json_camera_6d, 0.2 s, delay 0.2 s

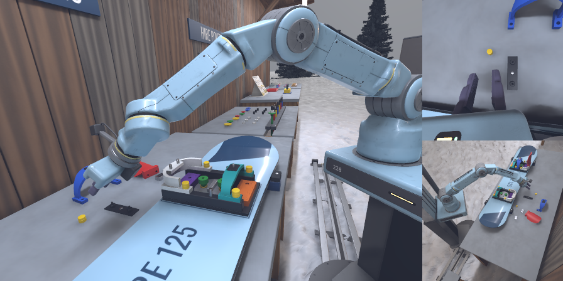R -248 98 488, -63 70 34, 21 -27 94, 27. Base. Camera 325, -7 -95 -30
{"arm": {"position": [-0.248, 0.098, 0.488], "rotation": [-0.750, -0.661, -0.022, 0.211, -0.270, 0.939], "gripper": 0.027}, "base": [0.000, 0.000, 0.000]}

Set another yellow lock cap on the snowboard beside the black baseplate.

{"arm": {"position": [-0.291, 0.150, 0.506], "rotation": [-0.717, -0.687, -0.121, 0.115, -0.287, 0.951], "gripper": 0.027}, "base": [0.000, 0.000, 0.000]}
